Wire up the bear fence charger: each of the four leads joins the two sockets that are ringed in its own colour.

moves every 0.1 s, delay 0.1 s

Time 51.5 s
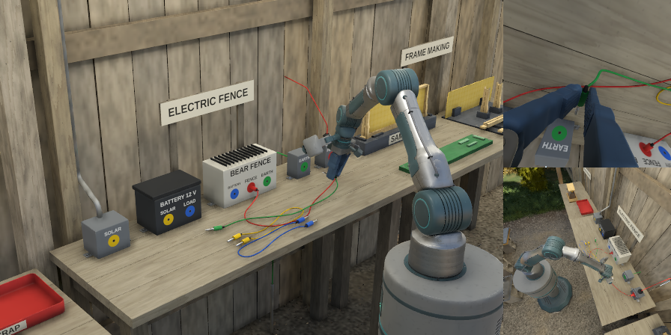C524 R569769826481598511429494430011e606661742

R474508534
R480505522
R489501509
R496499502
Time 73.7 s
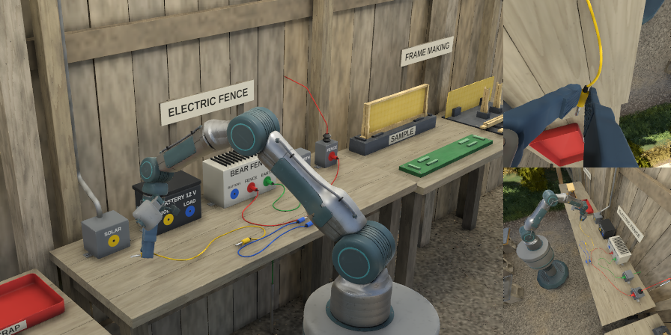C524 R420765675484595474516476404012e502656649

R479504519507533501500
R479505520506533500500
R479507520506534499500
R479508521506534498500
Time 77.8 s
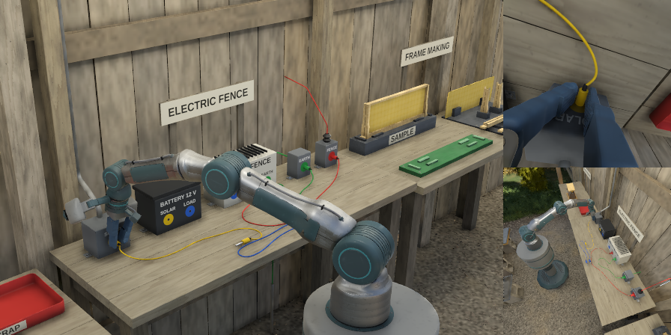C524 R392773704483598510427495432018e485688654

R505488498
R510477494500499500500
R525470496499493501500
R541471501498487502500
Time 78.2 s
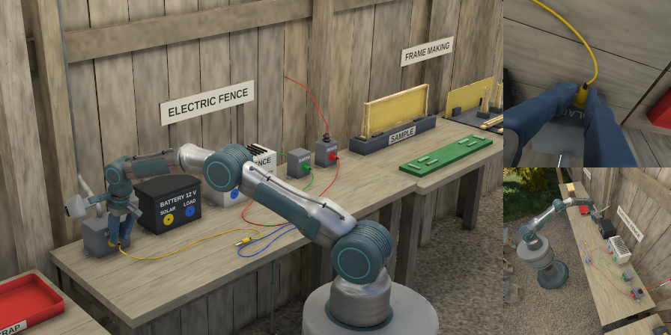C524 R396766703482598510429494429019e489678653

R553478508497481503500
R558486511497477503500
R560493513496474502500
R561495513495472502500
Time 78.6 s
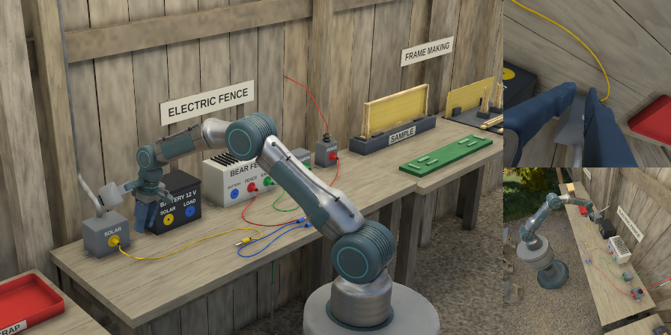C524 R418760707476597500454489412019e504659656

R561497513494471501500
R561499513494470501500
R561501513494469500500
R561502513493469500500
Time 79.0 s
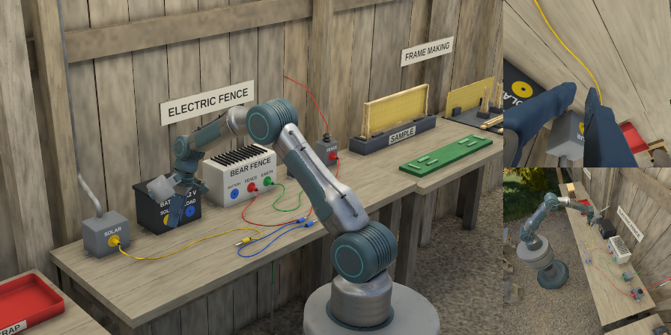C524 R442760713477596483495481402019e516654664

R562504513493469499500
R562506513494470498500
R562507514495471497500
R562508514495472497500
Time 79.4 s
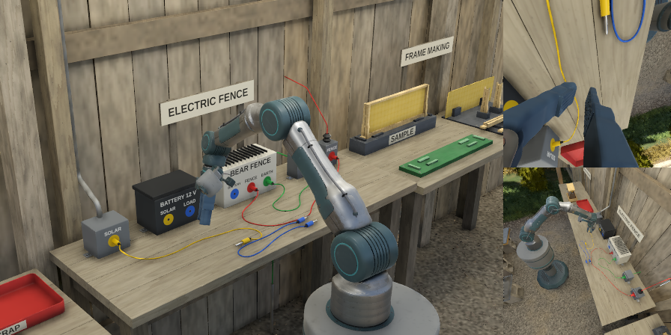C524 R467762719488594467535473410019e524656673

R561512514495475496500
R557514513496479496500
R544515510497484497500
R531513506498489498500
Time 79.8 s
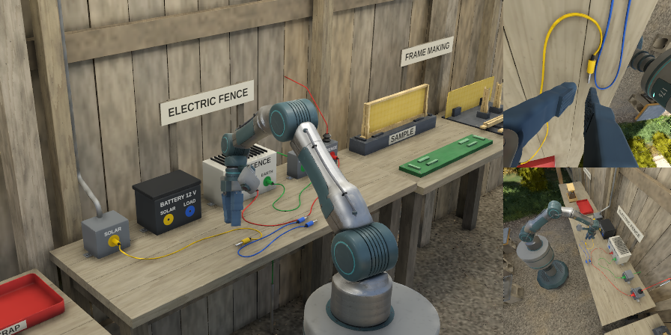C524 R489767725502592460559467426019e529660680

R516508503
hold
hold
R500499499501500499500
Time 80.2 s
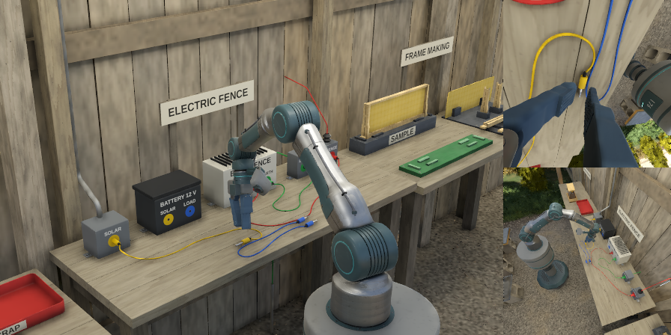C524 R493770726504591460562466429019e530661681

hold
hold
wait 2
R500498498
R500498497
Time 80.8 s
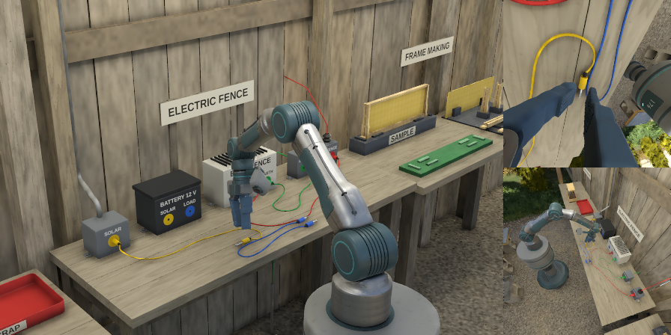C524 R493770726505592460562466429019e530661681

hold
hold
hold
R503505498500499500500
R506511497500498500500
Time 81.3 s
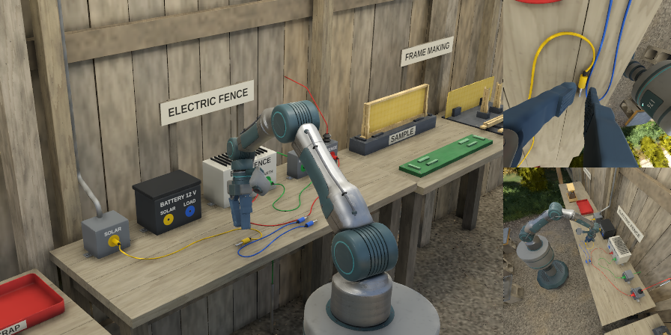C524 R493770726505592460562466430019e530661681

R508516496500497500500
R506516496
R504514495
R502511495
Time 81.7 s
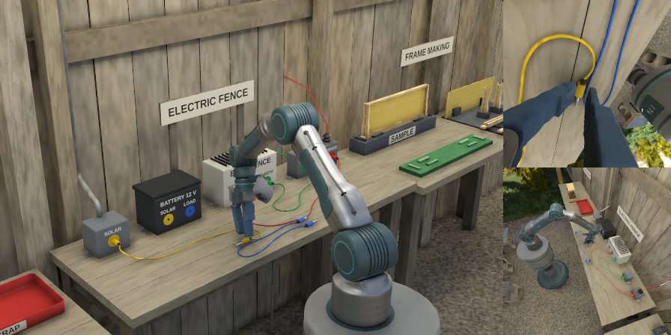C524 R495777725506592460564466431019e529663682

R499507498
R496504502
R496503502
R499503500
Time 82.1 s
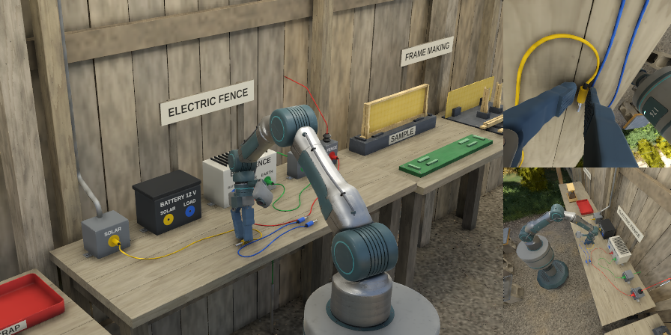C524 R494780725506592460564466431019e528665683

hold
hold
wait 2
R502500498
R503500497500500500497
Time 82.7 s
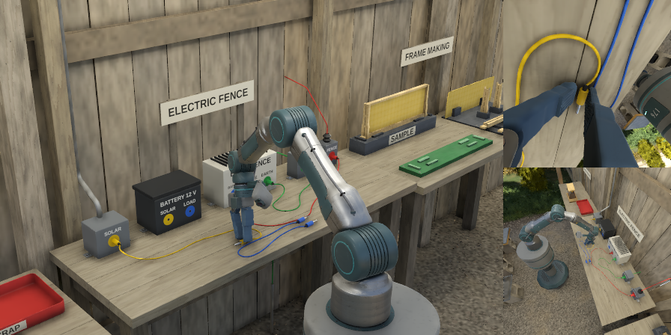C524 R494781725506592460564466431019e528666683

R502501497
R501503498499500500494
R501503499
R501503499500500500500
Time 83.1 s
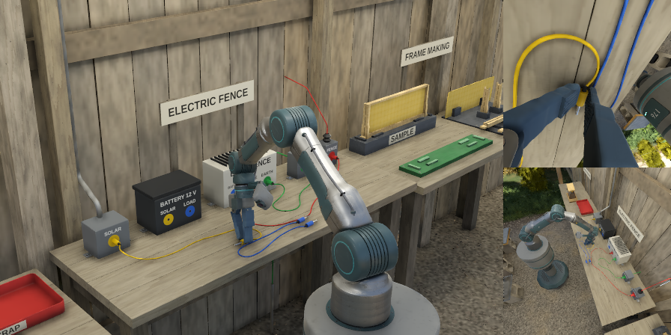C524 R495781725506591460564466432014e528666684

R501503499501500500495
hold
R501502499500500500500
R501497498
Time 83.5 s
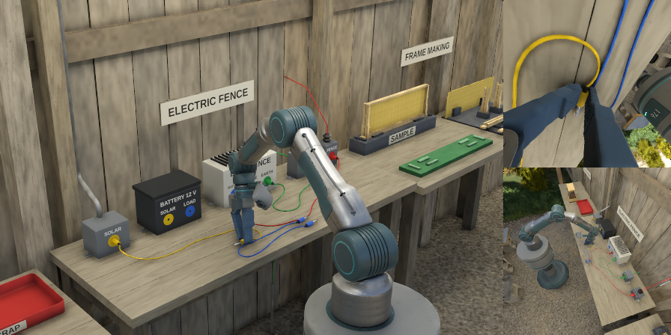C524 R495781725506592460564466431012e528666684

R501491498500500500494
R501481498
R500472499
R500471499
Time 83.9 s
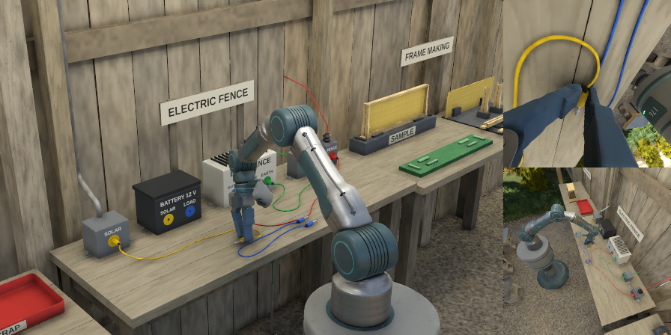C524 R495777725506592460564466431011e529662682

R500477499
R501486499
hold
hold
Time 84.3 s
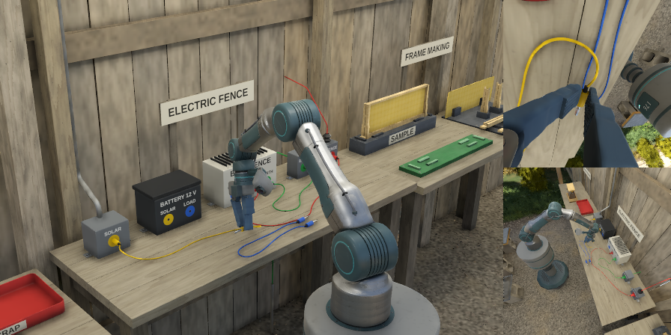C524 R495769725507591460564465431011e530660680

R500499498
R498498498501501500500
R489493499501506501500
R479488499502513502500
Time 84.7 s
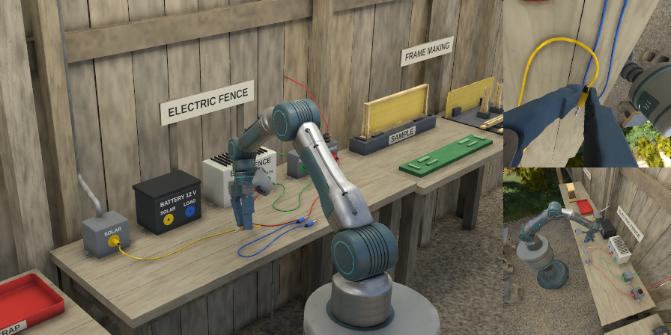C524 R493769724505592460562466429011e530659680

R468486499504522503500
R461488499505528503500
R460491499506531503500
R461494499506532503500
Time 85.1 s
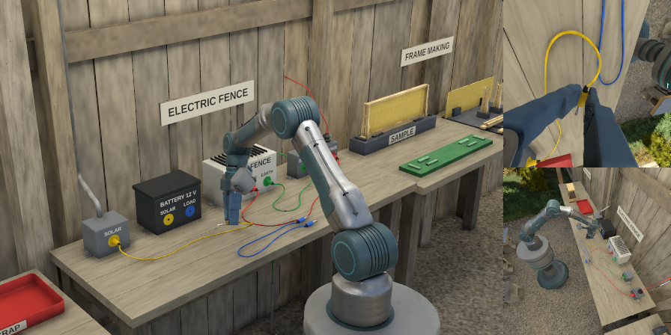C524 R479764724490594467534472410011e529656676

R463497500506532502500
R464499501506532501500
R465501501507532500500
R466502501507532500500
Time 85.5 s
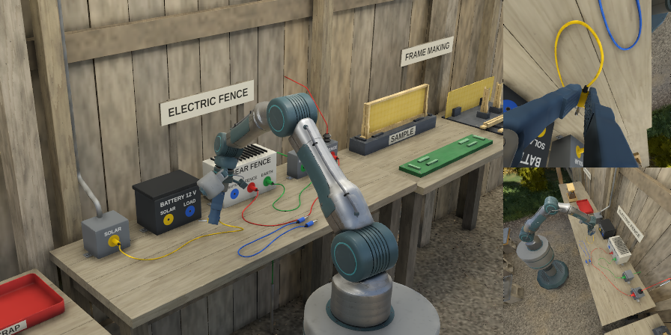C524 R464764725478596483490481402011e526652670

R466503503507532499500
R465506505506532499500
R464510506506531498500
R465513507505529497500
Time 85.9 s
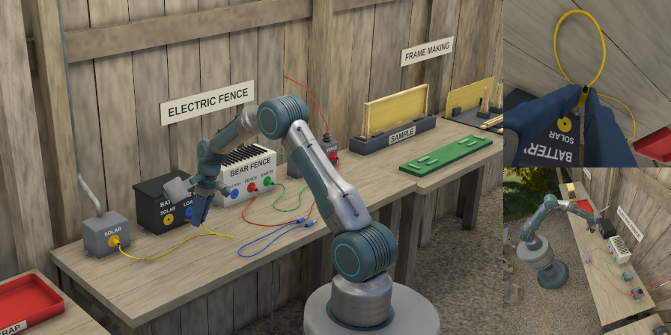C524 R450767727477597502448489415011e518654666

R471513508504524498500
R479512508503518499500
R489506505502510500500
R496502501
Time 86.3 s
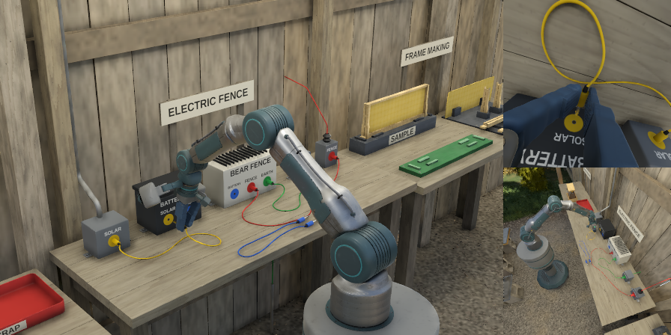C524 R440773730482598511427494432011e511661666

R500498499501500500500
hold
hold
R497499502
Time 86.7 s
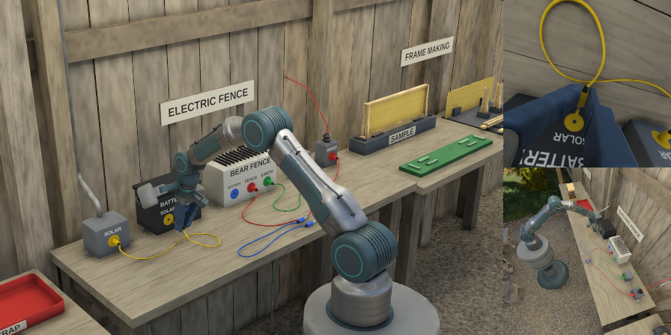C524 R440773730482598512427495432011e510661666

R494500506
R492500508499500499500
R492499508
R492498508
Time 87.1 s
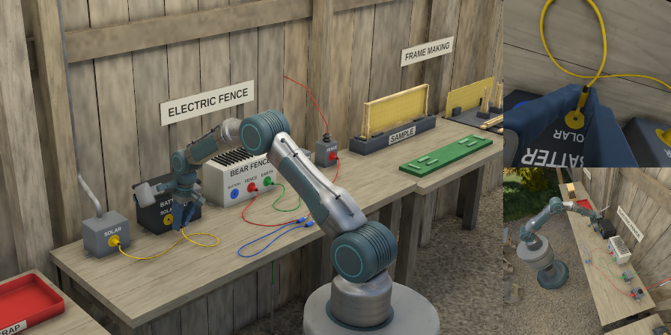C524 R437773733483598510427495432011e508665668

R492498509
R491498509
R491500510501500500500
R491499510
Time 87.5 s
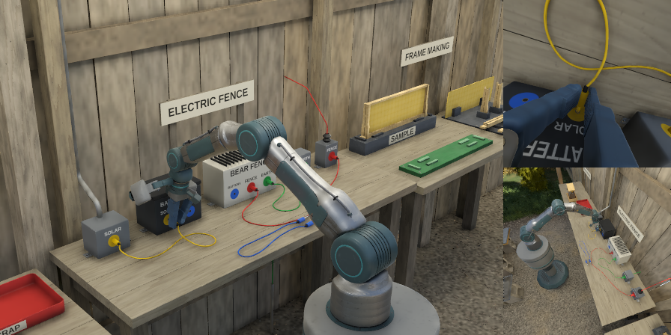C524 R433773737483598510427495431011e506670670

R492499511
R490499513
R489500513
R492500510
